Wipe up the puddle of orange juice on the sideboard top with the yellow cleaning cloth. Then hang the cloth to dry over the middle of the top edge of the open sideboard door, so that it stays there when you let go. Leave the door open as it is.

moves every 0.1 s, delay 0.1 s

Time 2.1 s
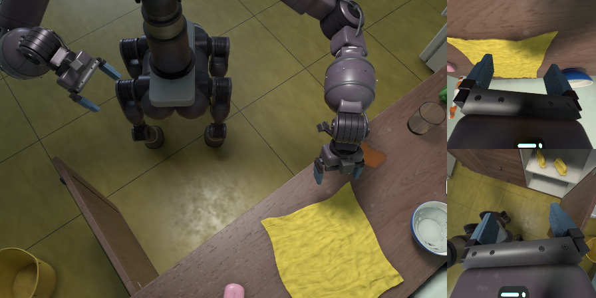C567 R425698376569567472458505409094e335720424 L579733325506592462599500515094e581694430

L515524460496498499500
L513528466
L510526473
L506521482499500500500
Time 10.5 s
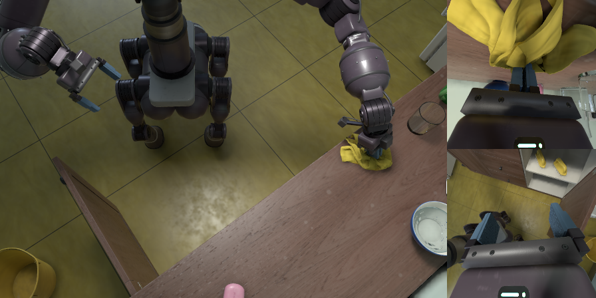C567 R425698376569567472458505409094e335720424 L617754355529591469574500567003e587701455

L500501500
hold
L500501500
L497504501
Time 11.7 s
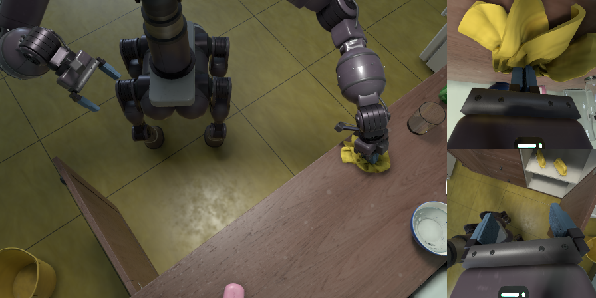C567 R425698376569567472458505409094e335720424 L615755351529591469574500567003e585703450

L513503494500499500500
L516503498
L517503502
L517503508
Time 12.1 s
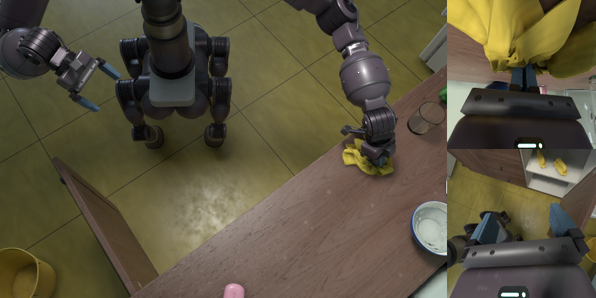C567 R425698376569567472458505409094e335720424 L620755349528591469573500568003e584702447

L516503513
L511503517
L505503520
L498503521501500499500
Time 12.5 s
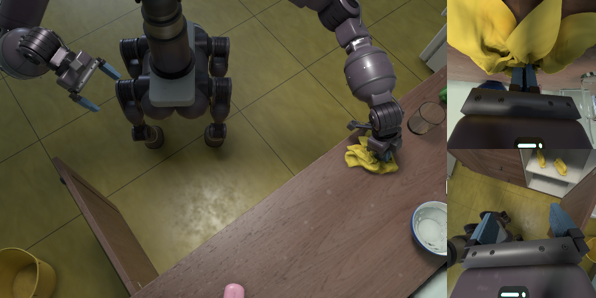C567 R425698376569567472458505409094e335720424 L625755355528591469573500568003e587701453

L493503520
L488503516
L484503512
L481504508
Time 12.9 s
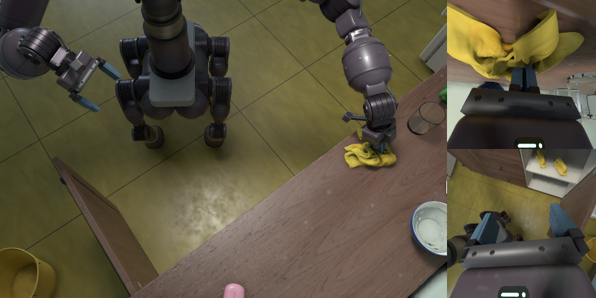C567 R425698376569567472458505409094e335720424 L620756362530590469573499568003e588701461

L479504503
L479504497
L480505492
L483505487
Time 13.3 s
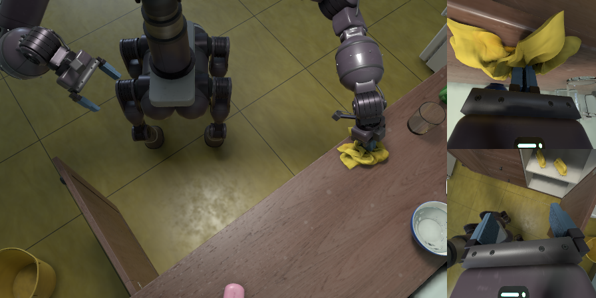C567 R425698376569567472458505409094e335720424 L613756361530590470573499568003e587703462

L487505484
L492504480
L497504479500500501500
L503504479
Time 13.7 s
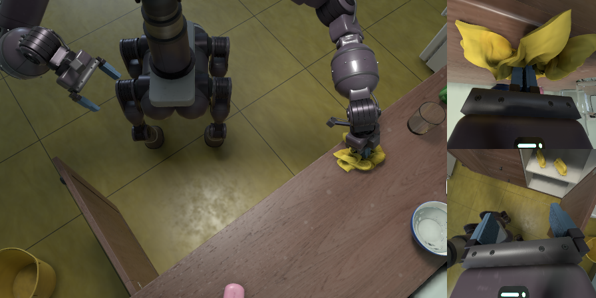C567 R425698376569567472458505409094e335720424 L609756354529591470573499568003e585704455

L508504481
L513504484
L517504487
L520503492
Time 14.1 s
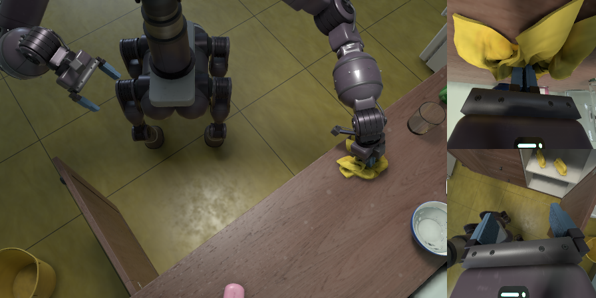C567 R425698376569567472458505409094e335720424 L613755348529591470574499568003e583704447

L521503497
L522503504
L521503509
L518503514
